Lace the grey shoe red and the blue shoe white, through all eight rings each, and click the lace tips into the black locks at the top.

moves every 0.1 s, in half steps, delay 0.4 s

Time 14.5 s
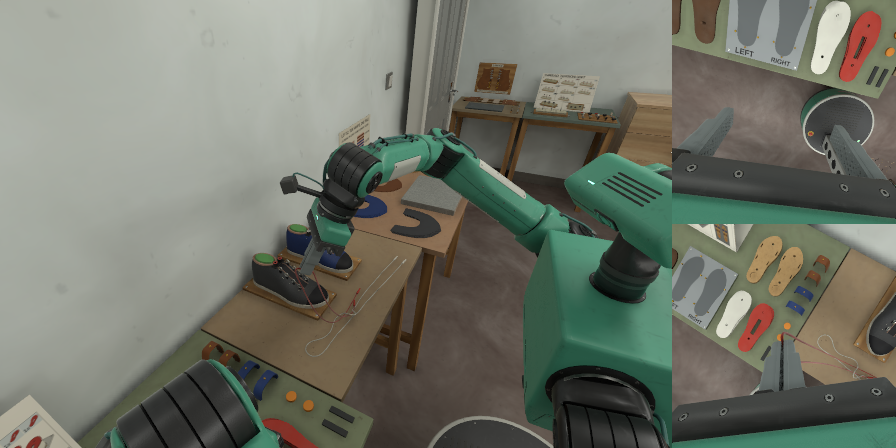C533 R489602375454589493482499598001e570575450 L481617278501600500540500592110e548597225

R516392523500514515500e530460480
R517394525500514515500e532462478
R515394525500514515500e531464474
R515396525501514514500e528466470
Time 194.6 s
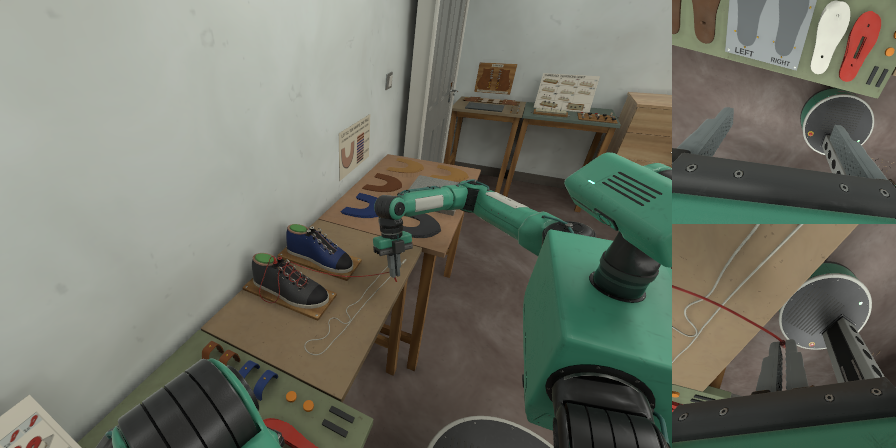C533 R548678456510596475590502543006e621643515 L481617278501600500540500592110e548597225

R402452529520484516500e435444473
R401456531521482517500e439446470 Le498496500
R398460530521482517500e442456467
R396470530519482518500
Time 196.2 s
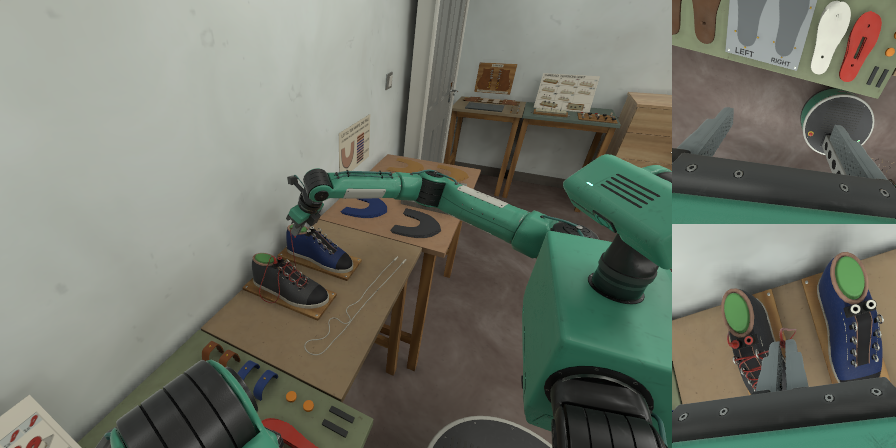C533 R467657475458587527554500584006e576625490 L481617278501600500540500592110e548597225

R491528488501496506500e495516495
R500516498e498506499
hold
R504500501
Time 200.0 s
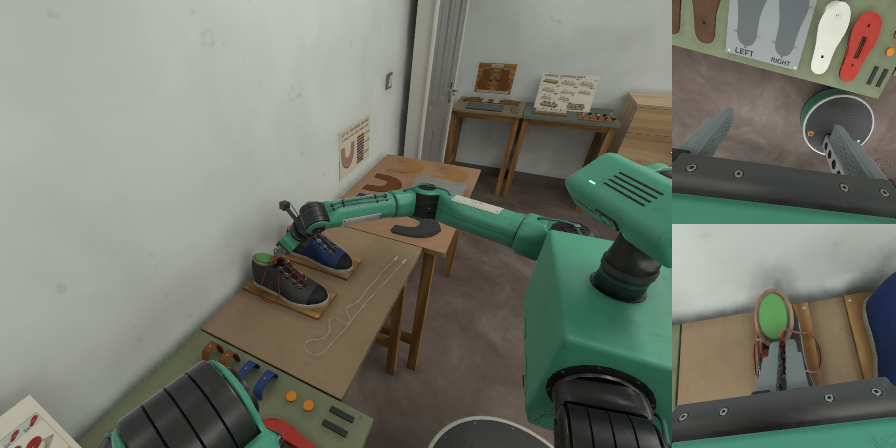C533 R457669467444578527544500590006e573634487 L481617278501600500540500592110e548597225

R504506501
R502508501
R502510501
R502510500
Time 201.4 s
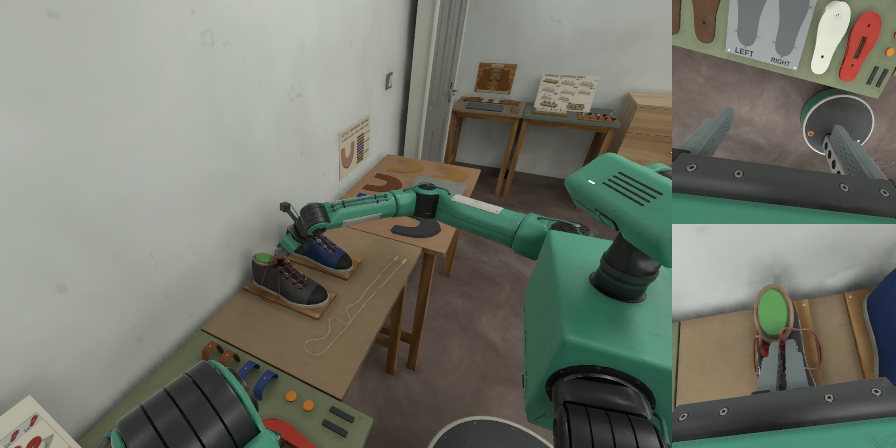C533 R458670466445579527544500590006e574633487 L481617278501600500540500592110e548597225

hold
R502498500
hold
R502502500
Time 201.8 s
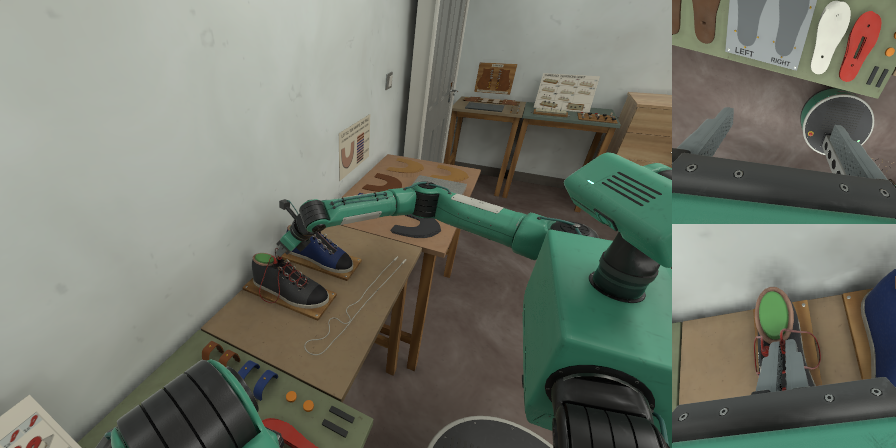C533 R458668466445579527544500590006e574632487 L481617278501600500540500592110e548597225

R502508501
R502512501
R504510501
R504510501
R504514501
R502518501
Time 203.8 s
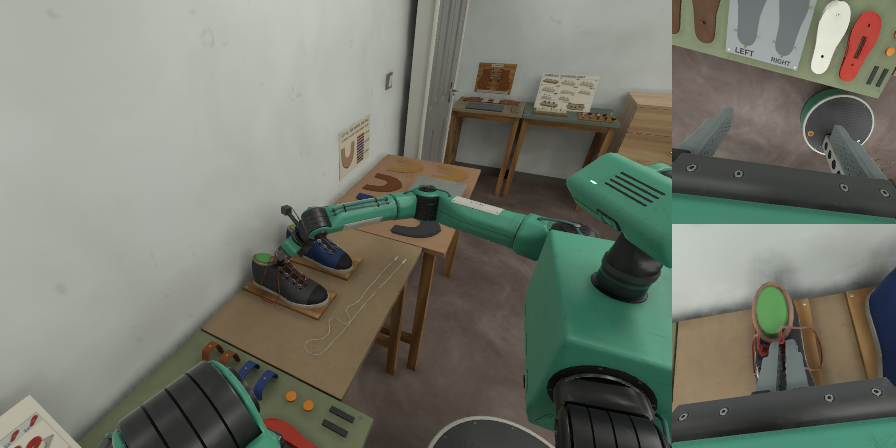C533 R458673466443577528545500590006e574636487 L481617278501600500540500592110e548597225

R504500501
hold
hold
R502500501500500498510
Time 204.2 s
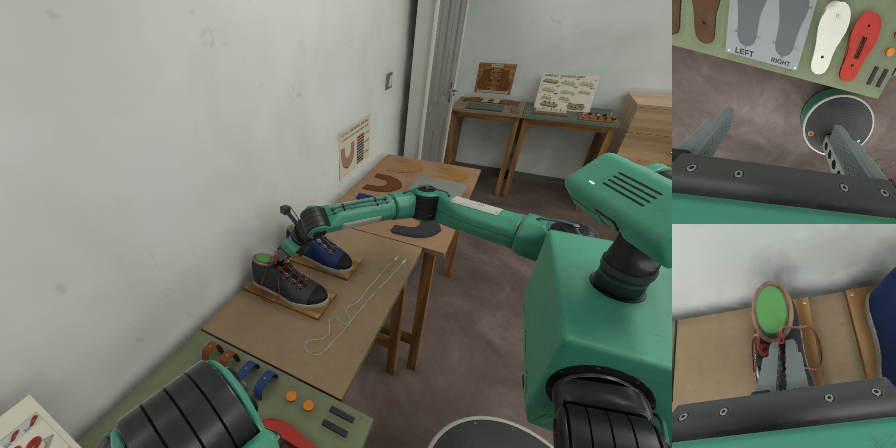C533 R458673466444578527544500590006e574635487 L481617278501600500540500592110e548597225

R502500501500500498508
hold
hold
R504494501
R504490501
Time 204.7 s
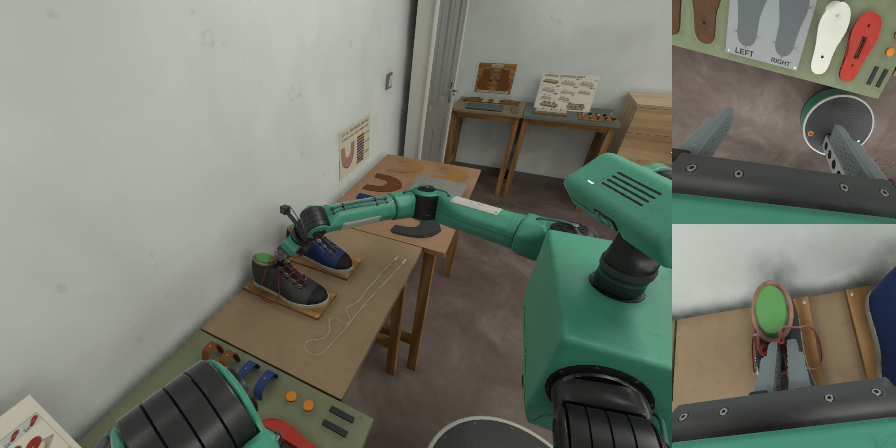C533 R458673466445579527544500590016e573635487 L481617278501600500540500592110e548597225

R502486501e497490497
R502484500e497488497
R502488500
hold
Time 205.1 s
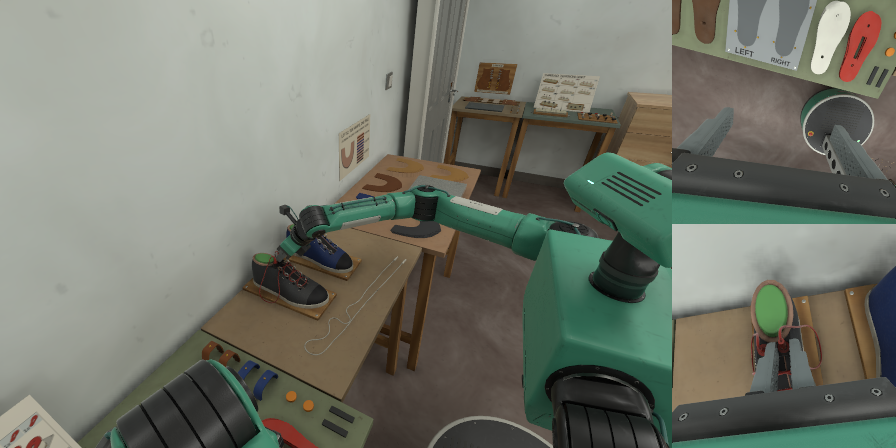C533 R458672466445579527544500590014e574635487 L481617278501600500540500592110e548597225

R502496501
hold
hold
R500502502
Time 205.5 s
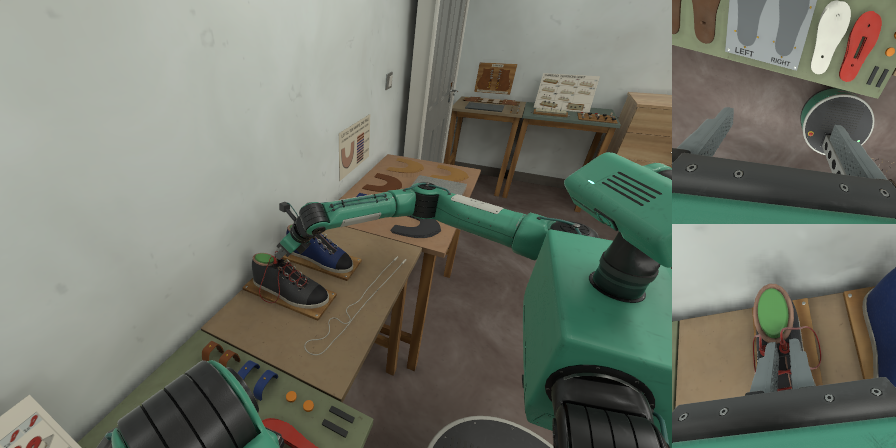C533 R458670466445579527544500590014e573633487 L481617278501600500540500592110e548597225

R499506502
R499504502
hold
hold
hold
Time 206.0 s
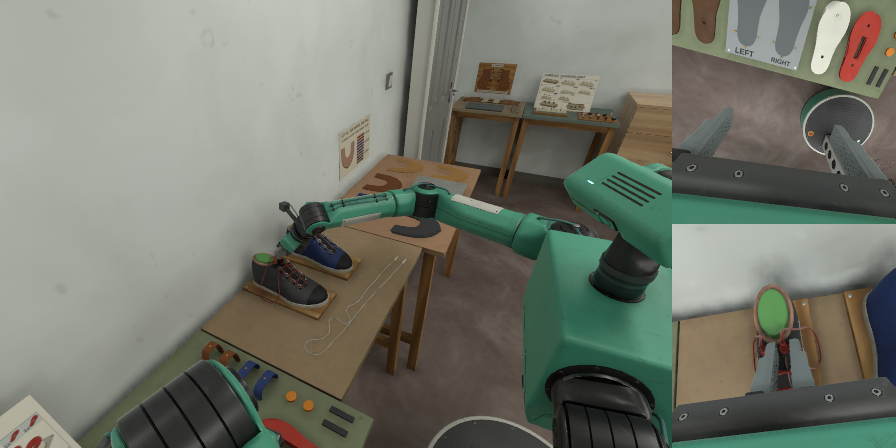C533 R457670466445579527544500590014e573633487 L481617278501600500540500592110e548597225

R502498501500500502486
hold
hold
hold
hold
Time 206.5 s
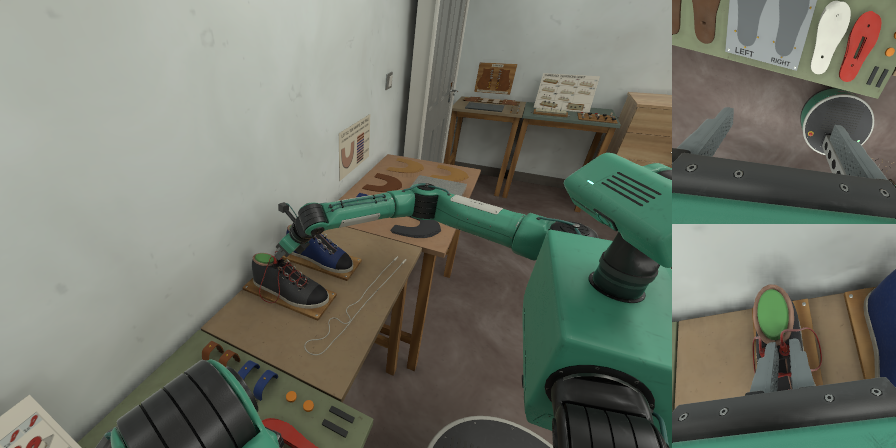C533 R457671467445579527544500590013e573634487 L481617278501600500540500592110e548597225

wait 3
R504500501
R506502500
R508506498
R508510498500500498500
R506514499
R506518499
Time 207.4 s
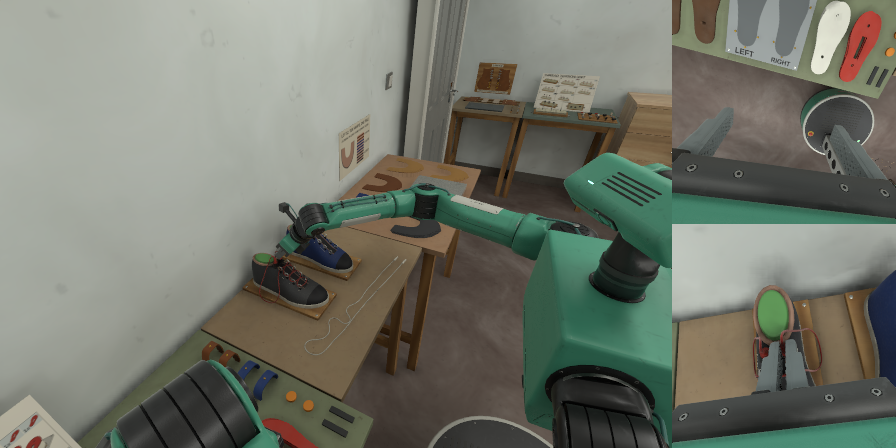C533 R457671467444578528544500590006e574634487 L481617278501600500540500592110e548597225

R506524500
R504528501
R504530501
R502528501
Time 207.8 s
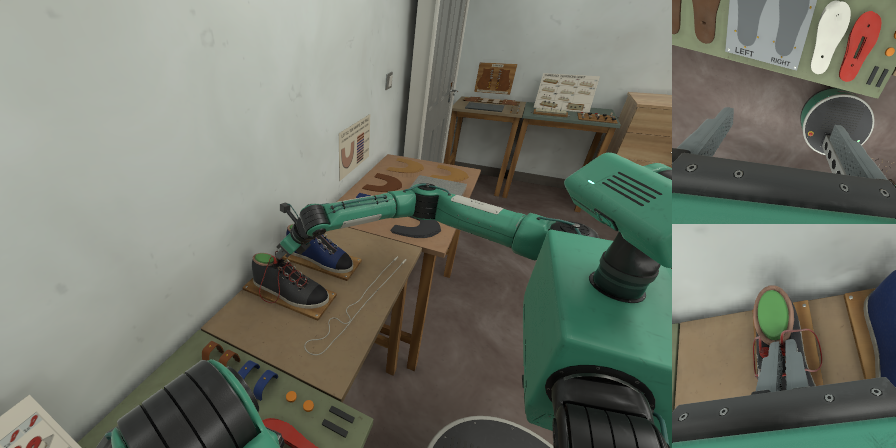C533 R457671466443577528545500590006e574634487 L481617278501600500540500592110e548597225

R502528501
hold
hold
R502516501
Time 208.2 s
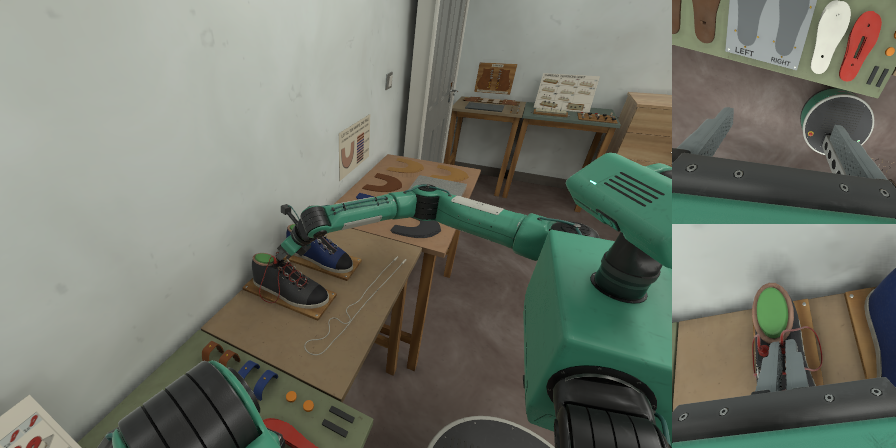C533 R457672466443577528544500590006e574635487 L481617278501600500540500592110e548597225

R502510501
R502502501
R502496501
R502494501
hold
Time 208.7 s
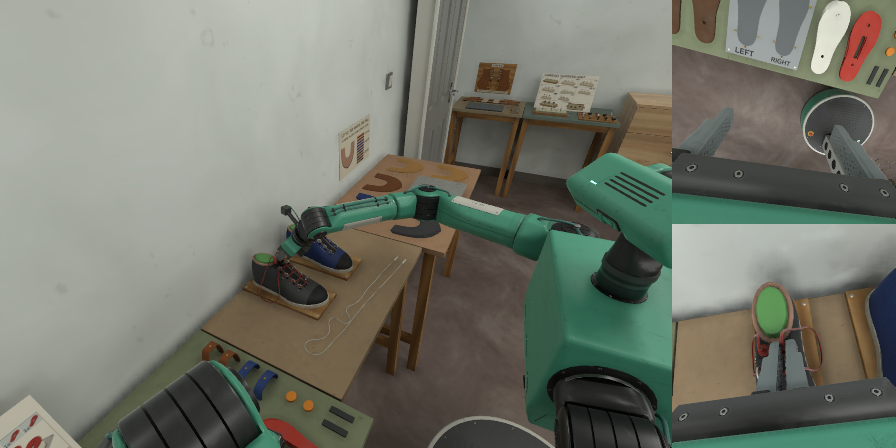C533 R458673466443577528544500590006e574635487 L481617278501600500540500592110e548597225

hold
R502494501500500500510
R502494501500500502508
hold
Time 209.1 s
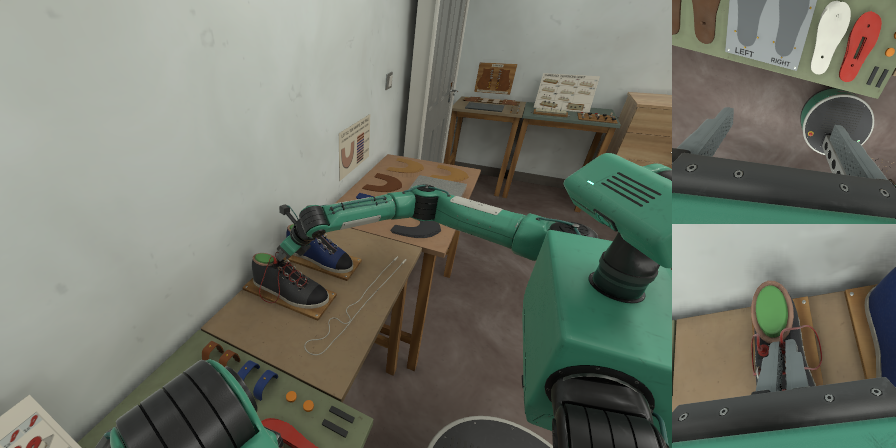C533 R457673466445579527544500590006e573635487 L481617278501600500540500592110e548597225

R504500501500500500500
R510492498
R518474491
R540464496498492490500e512476516
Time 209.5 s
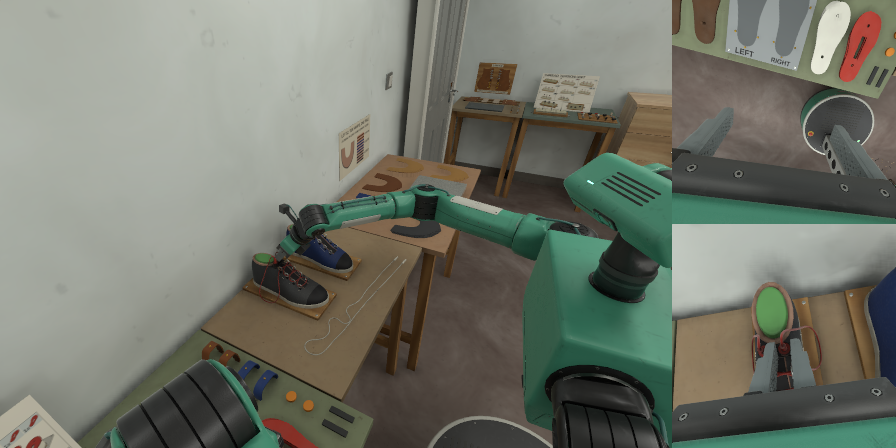C533 R457672466444579527544500590014e574635487 L481617278501600500540500592110e548597225

R566466508493480471500e522468523 Le497498503
R584474522489468455500
R595484532486460444500
R602494536487454441500
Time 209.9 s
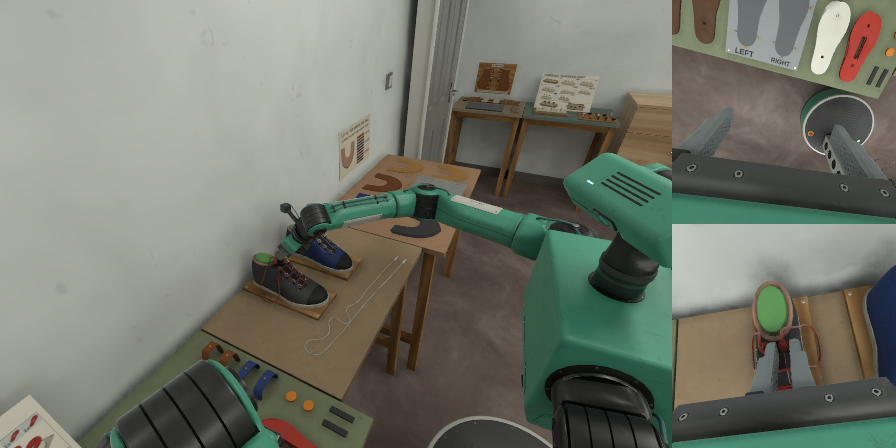C533 R460669465445579527544500590014e575632489 L481617278501600500540500592110e548597225

R611504540491450447500
R616516543493448456500
R621526546494448468500e559512545
R619534547498450482500e582516556
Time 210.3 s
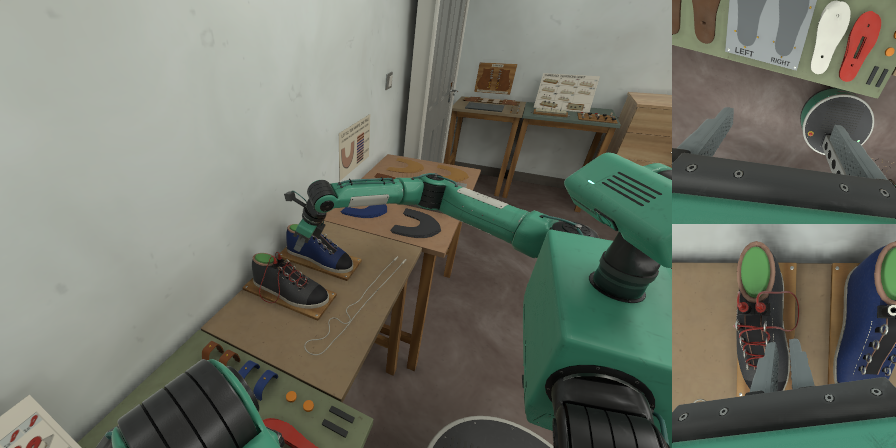C533 R478664470471595510520496598014e581627495 L481617278501600500540500592110e548597225

R616540545500452492500e590524556
R612544542501452498500e599524551
R607550541500456498500e598522544
R598548537500460498500
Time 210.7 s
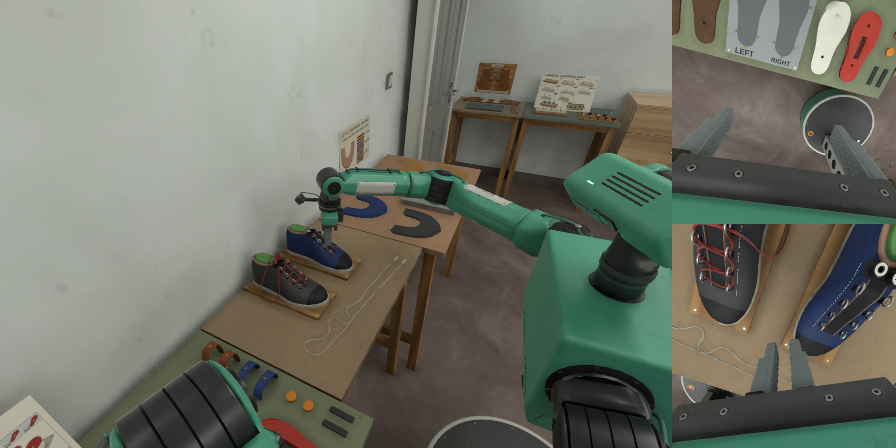C533 R502668480497600500481499598014e595629505 L481617278501600500540500592110e548597225

R591550535500462500500
R584550532500464500500
R580550531500468500500
R575550529500470500500
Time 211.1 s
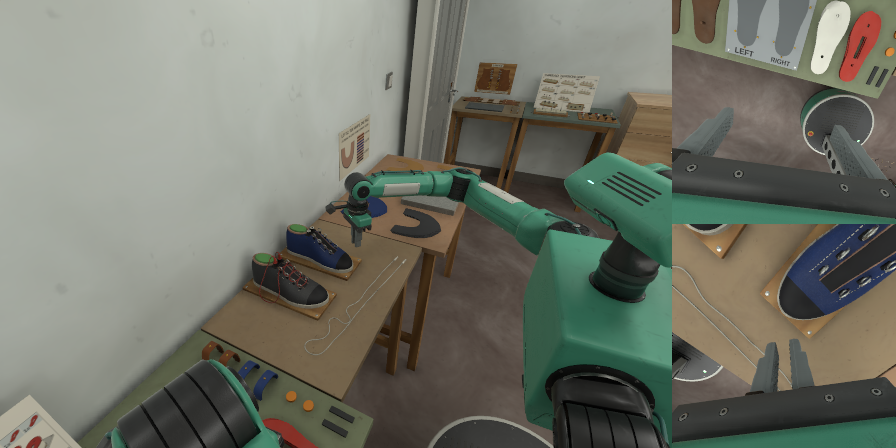C533 R525678488499600500450500586014e616634515 L481617278501600500540500592110e548597225

R570546526500472500500
R561540522502476500500
R546530517500482500500
R527518510500490500500
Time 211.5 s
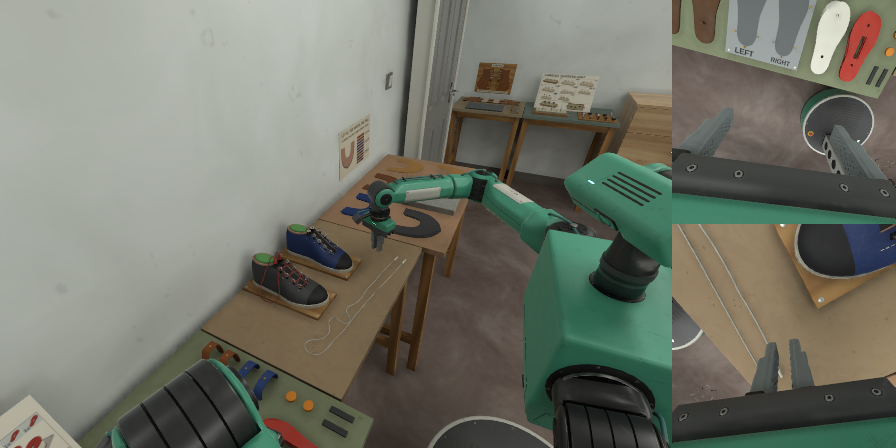C533 R543689495499600500429500570014e635637519 L481617278501600500540500592110e548597225

R511506503
R504500501
hold
hold
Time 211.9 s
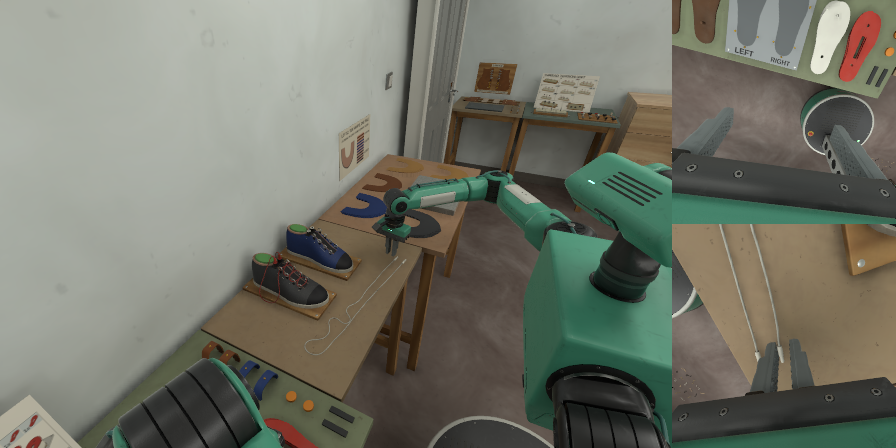C533 R554697500499600500418500558014e646639519 L481617278501600500540500592110e548597225

R504512499500502500500
R505524497500504500500
R507528496500504500500
R506526499
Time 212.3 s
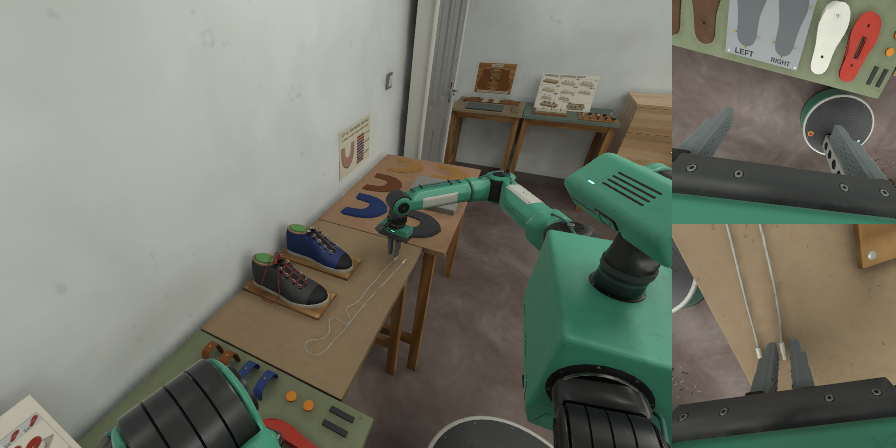C533 R555697500499600500418500557014e646639519 L481617278501600500540500592110e548597225

R504522499
R502516500
R502508500
hold
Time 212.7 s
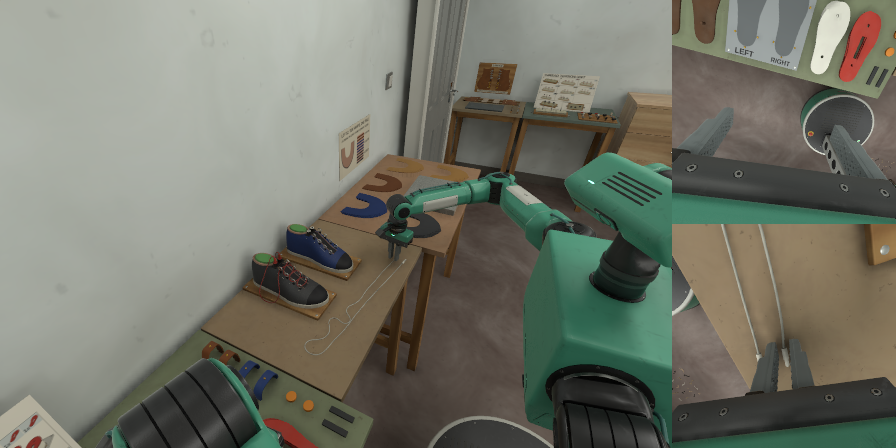C533 R556703499500600500419500559014e646640519 L481617278501600500540500592110e548597225

hold
R502498500500502500487
hold
R500500500500500500500
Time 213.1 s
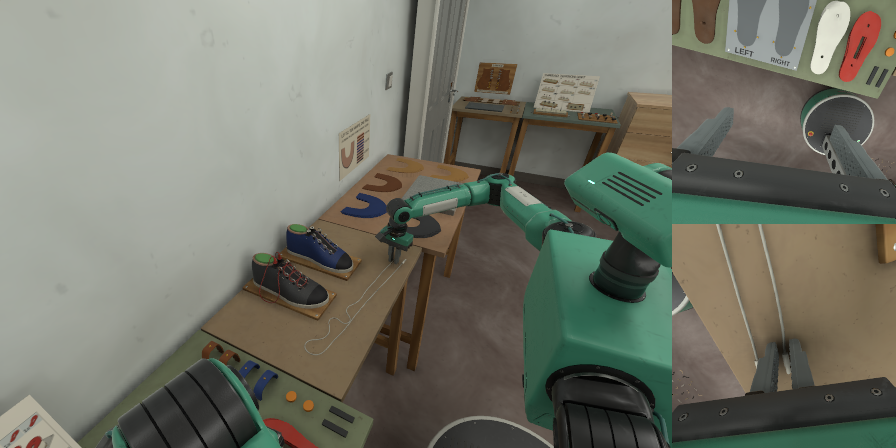C533 R556705499500600500419500559014e646641519 L481617278501600500540500592110e548597225

hold
R502488501
R505470505
R500452506500514500500e500482502
R487438505500536500500e486482501
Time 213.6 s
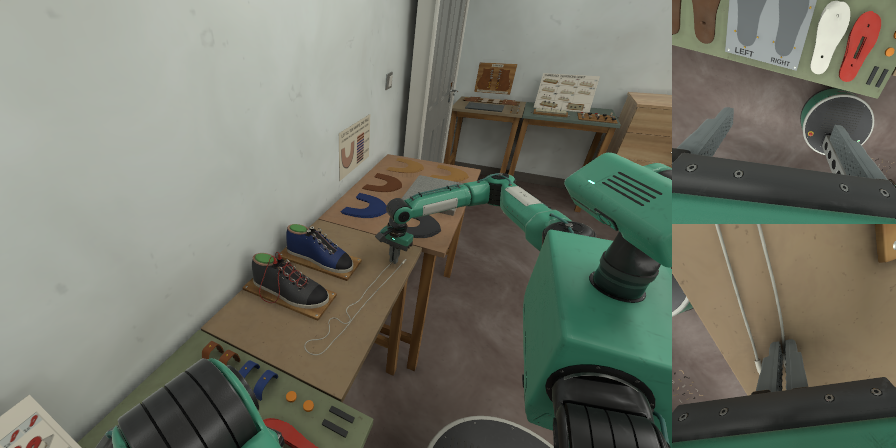C533 R556706499500600500420500560005e646641519 L481617278501600500540500592110e548597225

R475436500498554499500e471482501
R468440498498564499500
R467446498500568500500
R467452498498570500500
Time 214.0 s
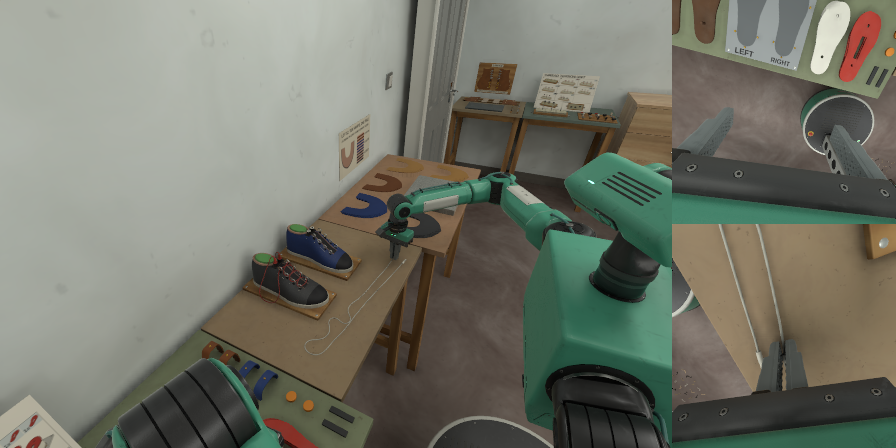C533 R556698500500600500425500566005e646638519 L481617278501600500540500592110e548597225

R468456498497570503500
R468460498497568503500
R470466497497568503500
R470472495495570505500
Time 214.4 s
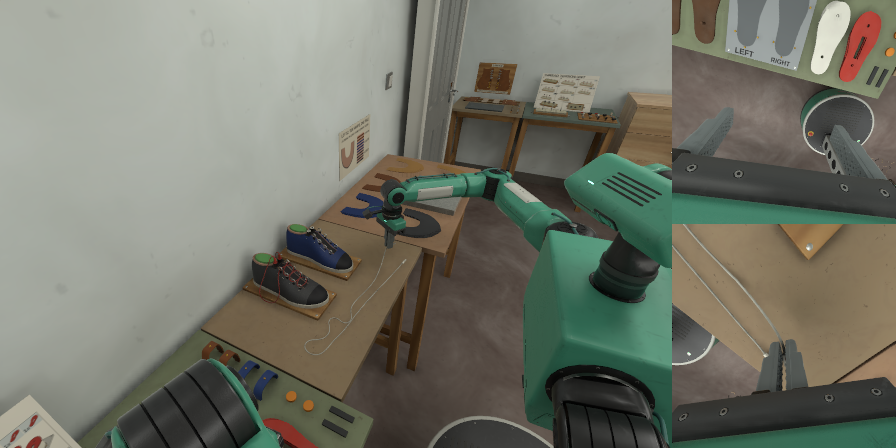C533 R549686500500600500464500593005e638636519 L481617278501600500540500592110e548597225

R472476497496568507500e479492497
R474480494494568508500e483488498
R474482494494568508500e485492498
R474484494494568508500e485498498
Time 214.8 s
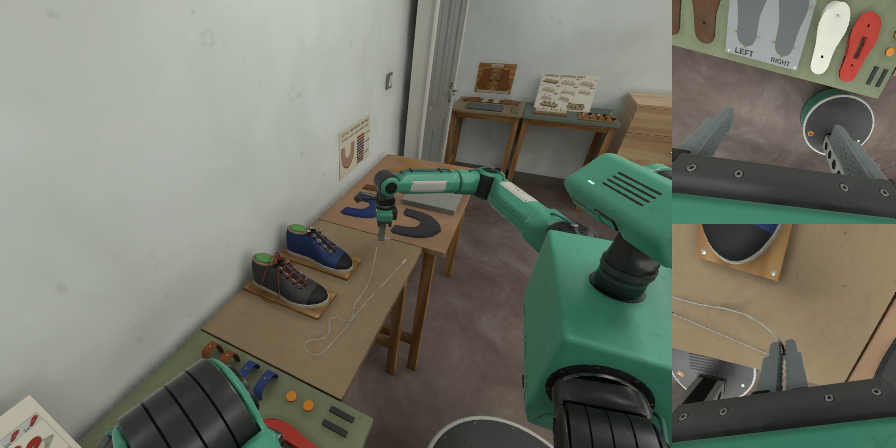C533 R541678500497600498515502599005e633635519 L481617278501600500540500592110e548597225

R472486497494568510500e487504497
R470490497497568513500e485502498
R466494502500568515500
R461498508500568516500
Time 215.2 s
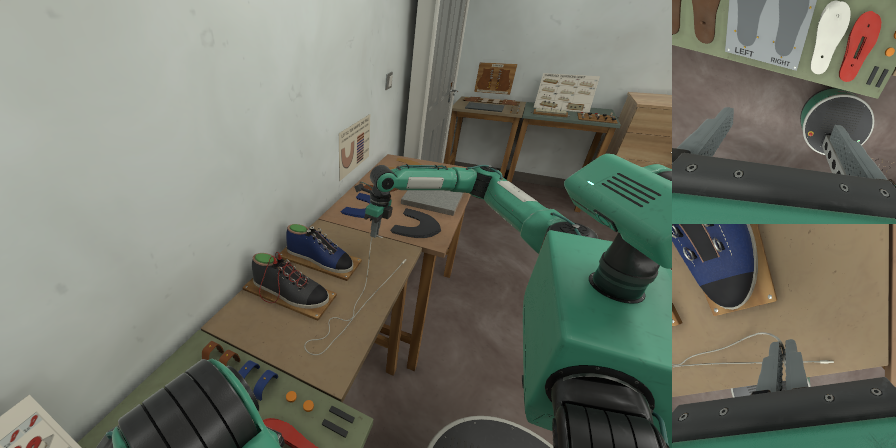C533 R535674499490599498561508578005e630633518 L481617278501600500540500592110e548597225

R454502514503566520500
R446508522508564523500
R444514522512562522500
R444520514516562521500
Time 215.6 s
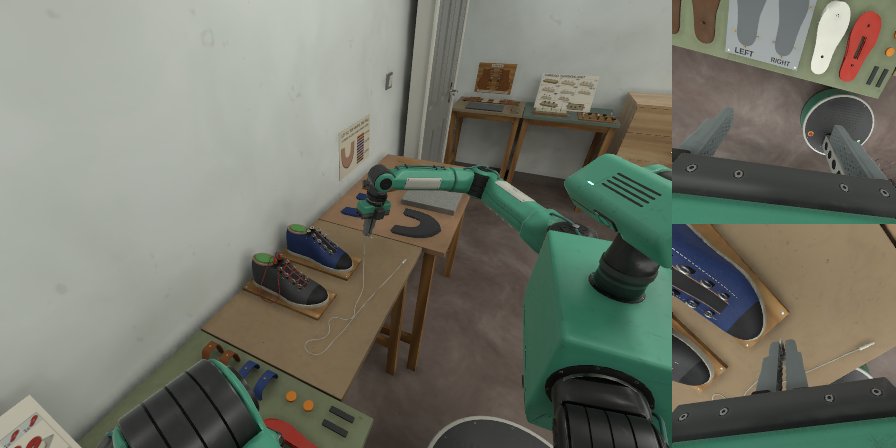C533 R527673499480598504591517538005e627633518 L481617278501600500540500592110e548597225

R450524504519560520500
R455524495521554517500e432506476
R464522488518546514500
R474518488515538509500
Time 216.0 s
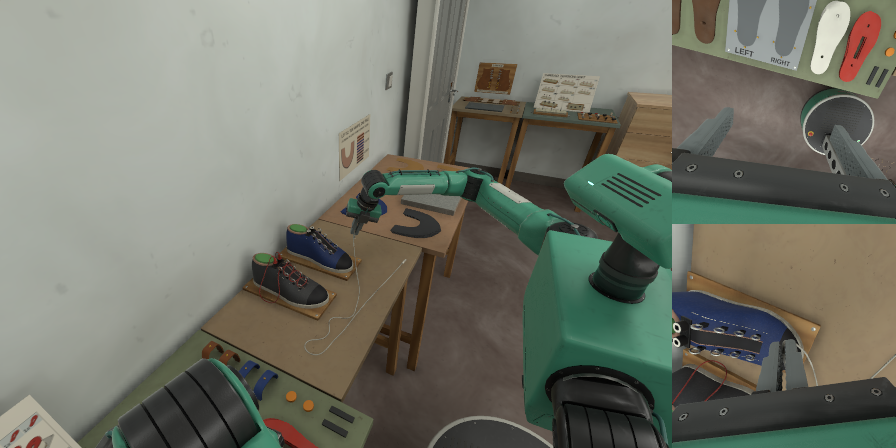C533 R515675503471593522595531494005e618636515 L481617278501600500540500592110e548597225

R485514491510526506500
R495506497505512503500
hold
R502498501
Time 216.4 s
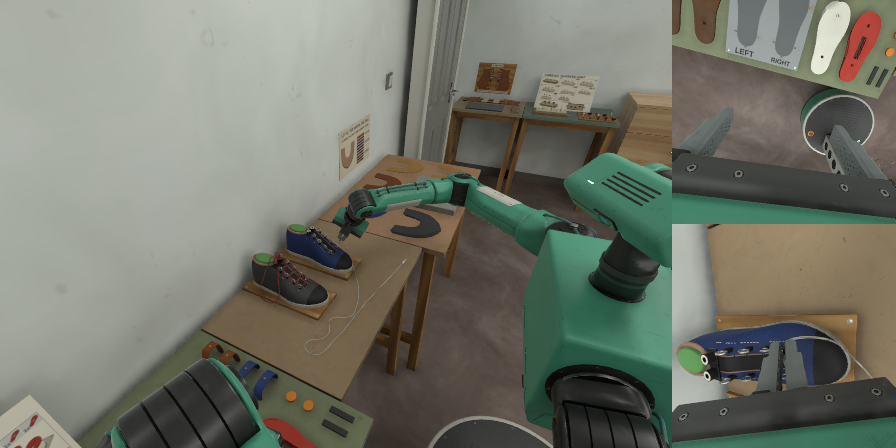C533 R506680501473585545583544465005e605638510 L481617278501600500540500592110e548597225

hold
R500500500
R500504500
R500506500
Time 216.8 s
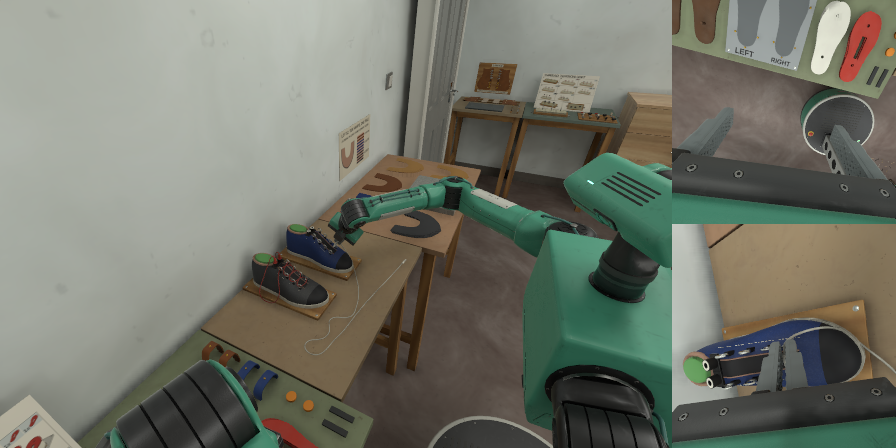C533 R504682501476583551579547460005e603638509 L481617278501600500540500592110e548597225

R500506500
R498506500499502502500
R498506500
R500506500
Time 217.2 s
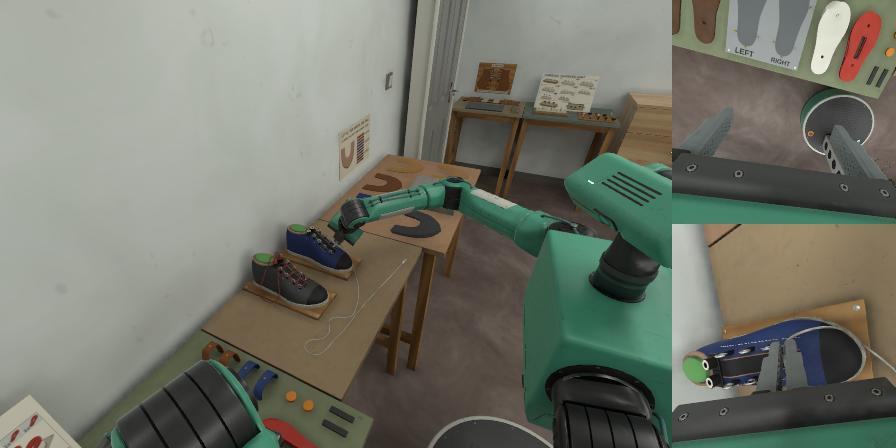C533 R504683501476583550579547460005e603639509 L481617278501600500540500592110e548597225

R500506500
R498506499
R497504495
R496502493
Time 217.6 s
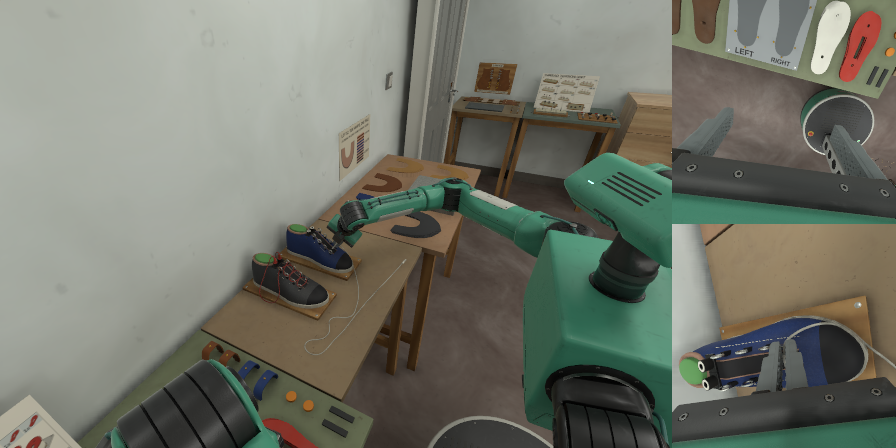C533 R503684501476583550578547459005e602640508 L481617278501600500540500592110e548597225

R496502493
R496502493
R497504495
R499504494
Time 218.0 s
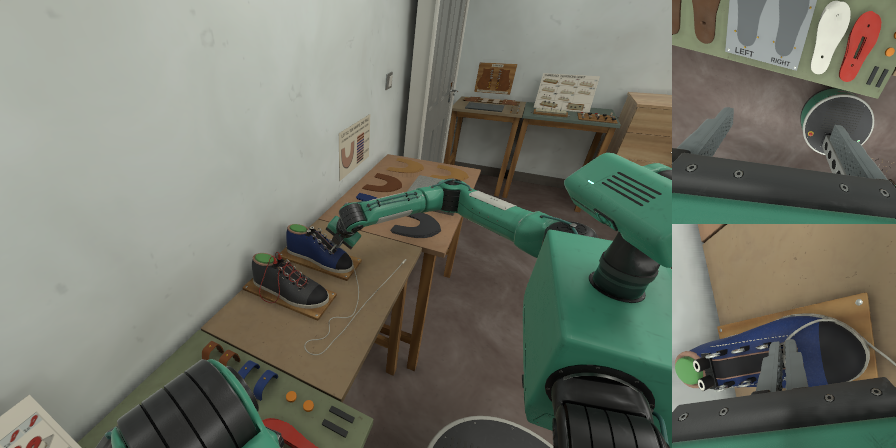C533 R502686500476583550578547459005e601640508 L481617278501600500540500592110e548597225

R499502494
R499498494
R501496496
R501496496
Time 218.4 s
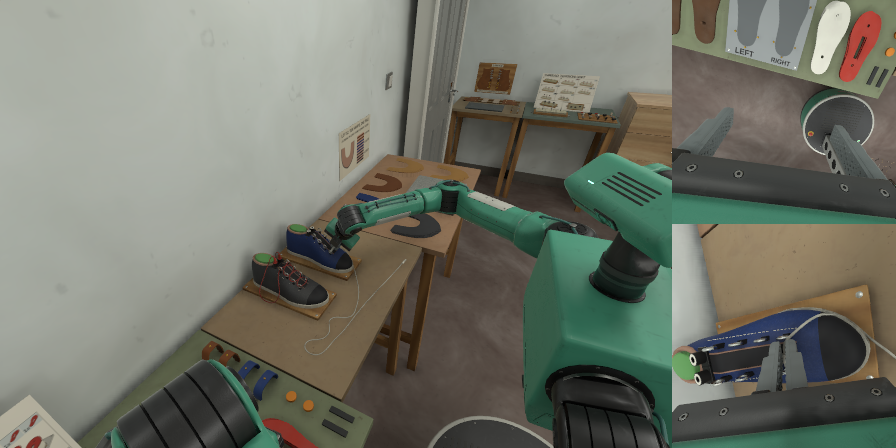C533 R501687498476583550578547459005e599641507 L481617278501600500540500592110e548597225

R501496496
R499498496
R499498494
R499500494495496503500
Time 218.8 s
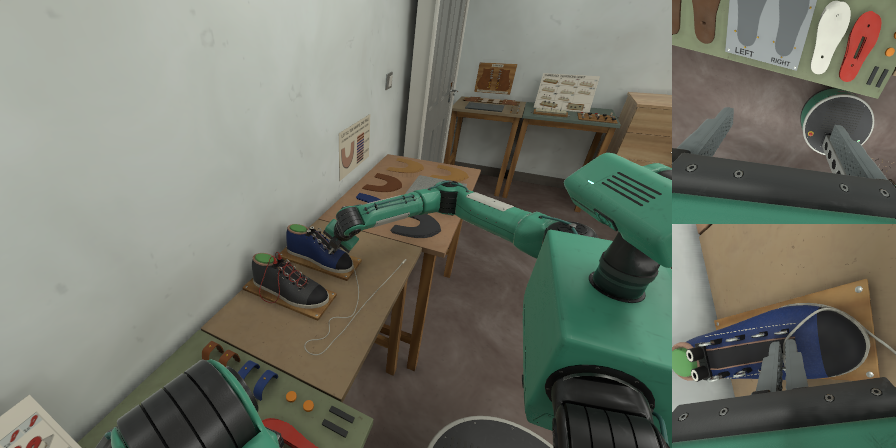C533 R500687497476583550578548459005e599641506 L481617278501600500540500592110e548597225

R499502494484490508500
R500502498476486512500e533508516
R500502500475486515500
R500502500475486515500
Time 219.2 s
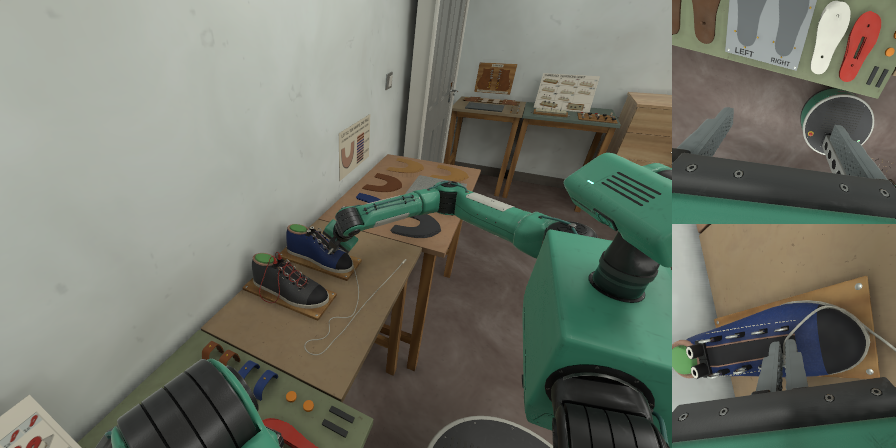C533 R500687496475583550578548459005e598642506 L481617278501600500540500592110e548597225

R498502499476486512500
R498500499482490509500
hold
R502498501499498502500
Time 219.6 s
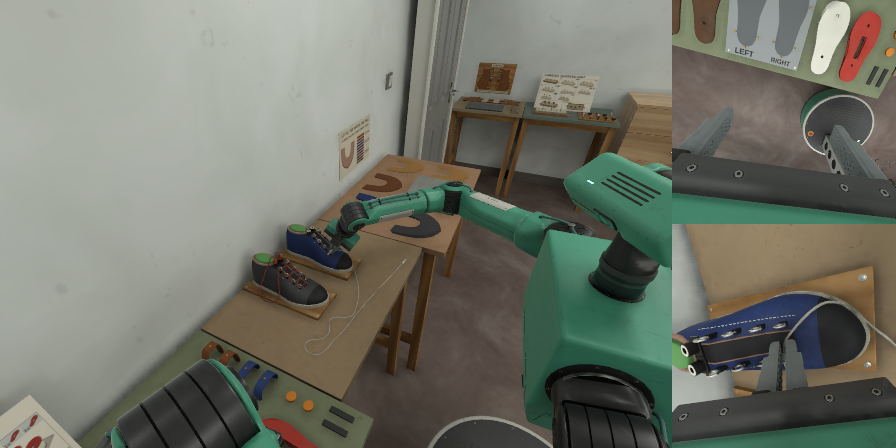C533 R499688496464587533578547459005e607644510 L481617278501600500540500592110e548597225

hold
hold
hold
R502500500500500500510
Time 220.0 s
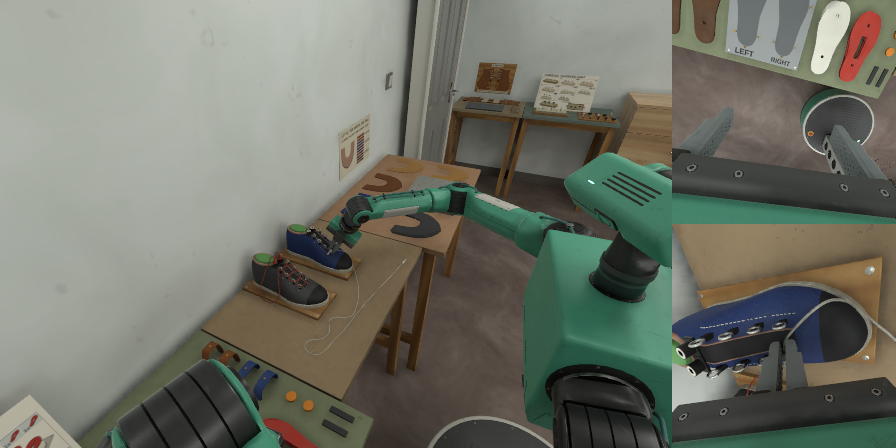C533 R498688495458588521578547458005e610645511 L481617278501600500540500592110e548597225

R502500500500500500508
hold
hold
R506492499
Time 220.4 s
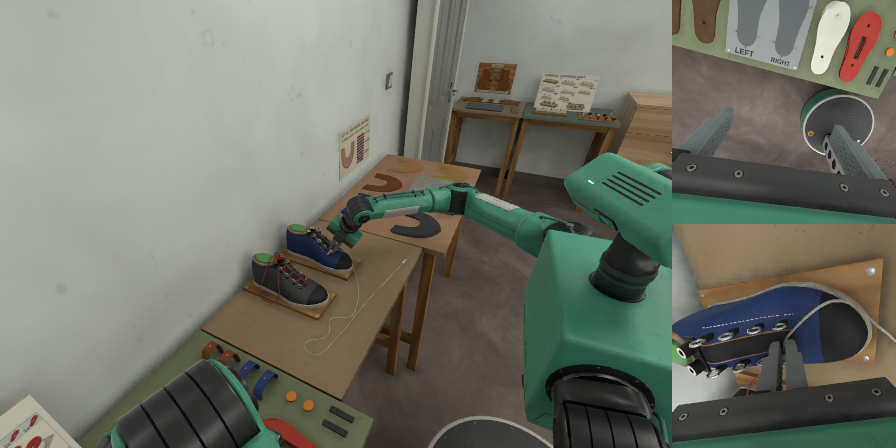C533 R498688495458588521578547459016e610645511 L481617278501600500540500592110e548597225

R512482497502498500500
R510478491e500488502
R501482481500498500500e491488498
R494488475500498500500
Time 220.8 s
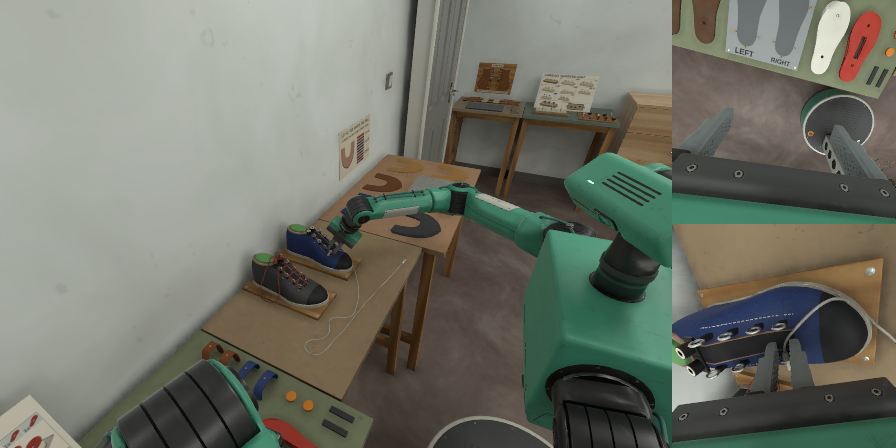C533 R499688495458588521578547459013e610645511 L481617278501600500540500592110e548597225

R489496474
R493500481
R498500492
hold
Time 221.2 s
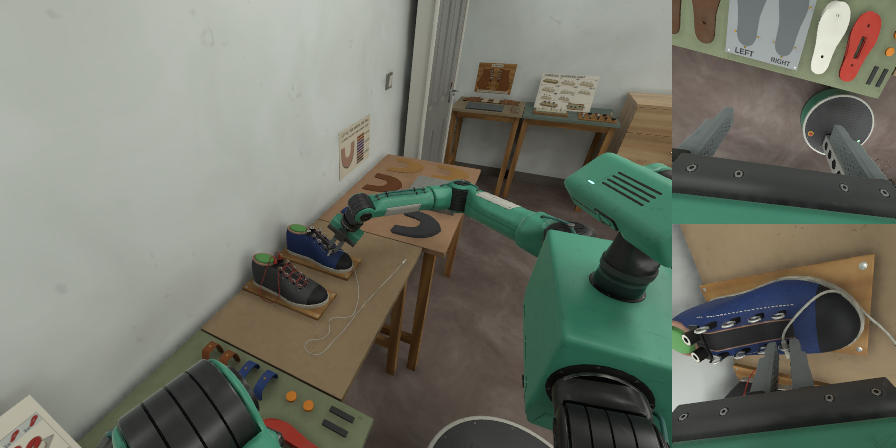C533 R499684492458588521579547460013e609643511 L481617278501600500540500592110e548597225

hold
hold
R498506500509502496500
R494516501518504491500
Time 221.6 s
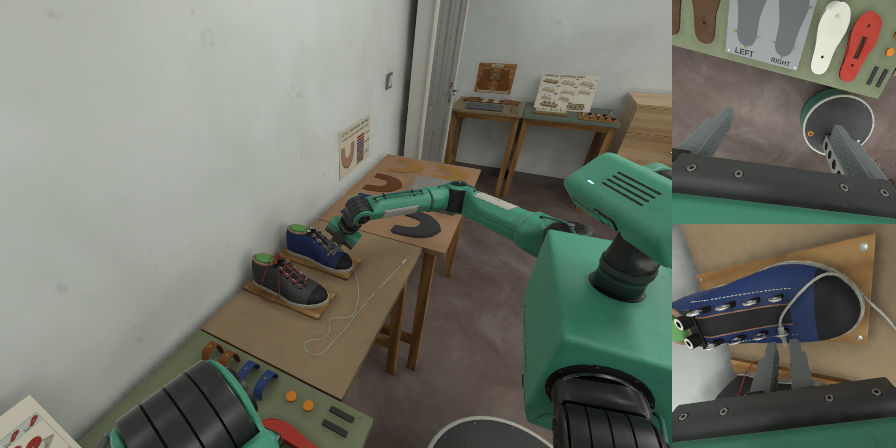C533 R497685489458588521579547461013e607643510 L481617278501600500540500592110e548597225

R490518502515504492500
R493516506
R500510506502500500500
hold
hold
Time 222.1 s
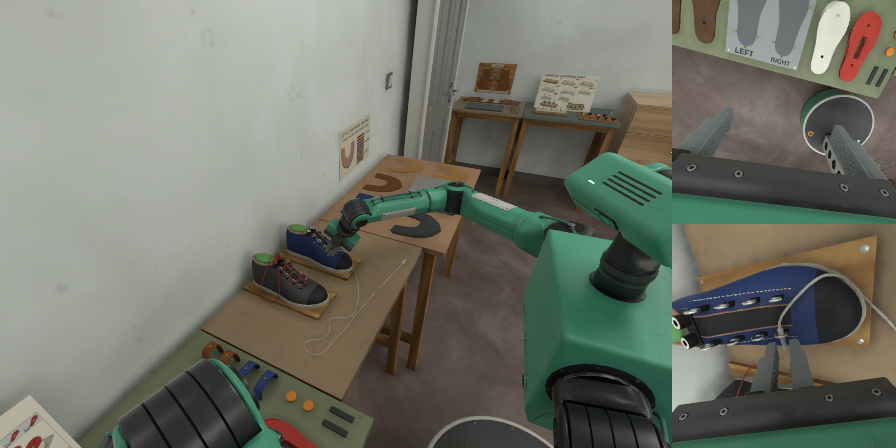C533 R496687489462588529580547463013e602643508 L481617278501600500540500592110e548597225

hold
R502498500500502500487
hold
hold
